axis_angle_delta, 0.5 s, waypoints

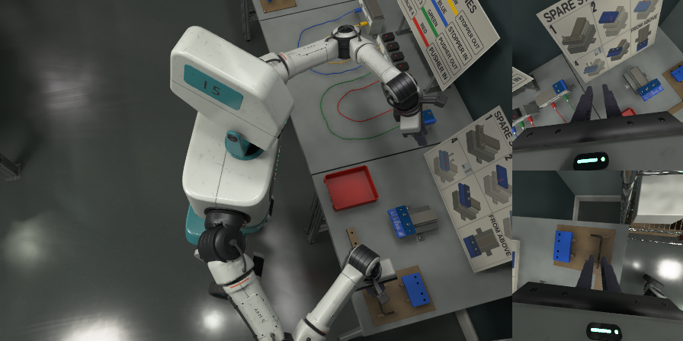R 484 -233 65, 33 -10 -94, -88 -39 -27, 18. L 551 200 242, 47 0 -88, 0 -100 0, 24. Base. Camera 205 -489 1432, -9 39 -92, 99 17 -3

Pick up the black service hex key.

right position: 1.0 -0.2 -4.2; rotation: 0.05 -0.11 0.99 0.6
base: 0.0 0.0 0.0
